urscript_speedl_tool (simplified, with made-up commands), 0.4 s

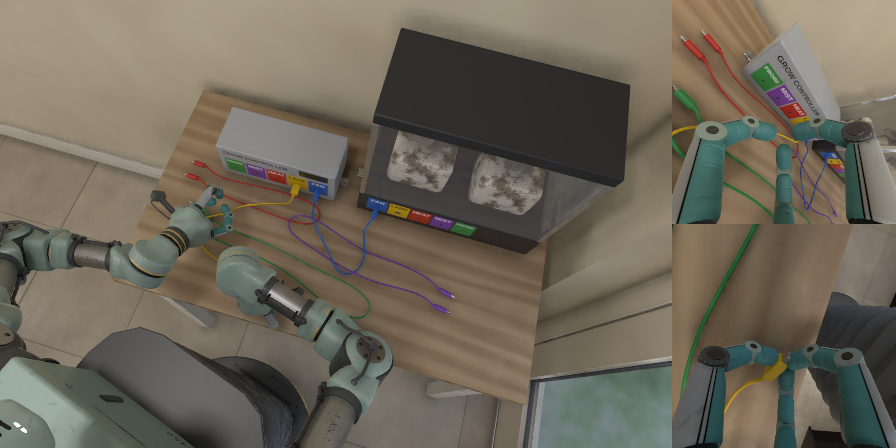R -117 1085 218, 15 98 -9, -54 0 -84, 9, tips 0 -15 133, 8 6 130, -8 8 131. L -226 971 440, 42 47 78, 22 -88 41, 19, tips 0 18 132, 15 -9 132, -15 -9 132. Base. Camera 1101, 3 93 37, 100 -4 0

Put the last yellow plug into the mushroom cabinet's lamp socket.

right: speedl(in_tool([-0.018, -0.042, -0.164, 0.41, -0.38, -0.32]), a=5)
right: rq_move(255)
right: set_thumb([0.000, 0.000, -0.003])
right: set_index([0.002, 0.000, 0.002])
right: set_middle([0.000, 0.000, 0.000])
left: speedl(in_tool([0.001, -0.007, -0.004, -0.01, -0.05, -0.01]), a=5)
left: rq_move(219)
left: set_thumb([0.000, 0.000, 0.000])
left: set_index([0.000, 0.000, 0.000])
left: set_middle([0.000, 0.000, 0.000])
set_base([0.000, 0.000, 0.000])
